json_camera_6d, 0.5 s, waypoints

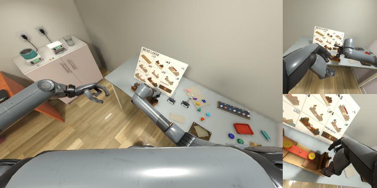R 92 23 744, 2 56 83, 81 -49 32, 45, tips 17 5 123, 27 88 125, 6 44 74, -13 40 66. L -209 19 523, 70 61 37, -40 77 -50, 34, tips 17 -21 123, 26 -72 124, 6 -72 124, -13 -41 67. Base. Camera 729, 0 -55 -83
{"right": {"position": [0.092, 0.023, 0.744], "rotation": [-0.583, -0.669, 0.461, 0.812, -0.491, 0.315], "gripper": 0.045, "thumb": [0.017, 0.005, 0.123], "index": [0.027, 0.088, 0.125], "middle": [0.006, 0.044, 0.074], "ring": [-0.013, 0.040, 0.066]}, "left": {"position": [-0.209, 0.019, 0.523], "rotation": [0.589, -0.204, -0.782, -0.402, 0.765, -0.503], "gripper": 0.034, "thumb": [0.017, -0.021, 0.123], "index": [0.026, -0.072, 0.124], "middle": [0.006, -0.072, 0.124], "ring": [-0.013, -0.041, 0.067]}, "base": [0.000, 0.000, 0.000]}

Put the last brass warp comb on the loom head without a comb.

{"right": {"position": [0.157, 0.040, 0.704], "rotation": [-0.482, -0.723, 0.495, 0.876, -0.406, 0.260], "gripper": 0.045, "thumb": [0.016, 0.004, 0.123], "index": [0.027, 0.088, 0.124], "middle": [0.006, 0.044, 0.075], "ring": [-0.013, 0.040, 0.066]}, "left": {"position": [-0.209, 0.019, 0.523], "rotation": [0.589, -0.204, -0.782, -0.402, 0.766, -0.502], "gripper": 0.034, "thumb": [0.017, -0.021, 0.123], "index": [0.026, -0.072, 0.124], "middle": [0.006, -0.072, 0.124], "ring": [-0.013, -0.041, 0.066]}, "base": [0.000, 0.000, 0.000]}
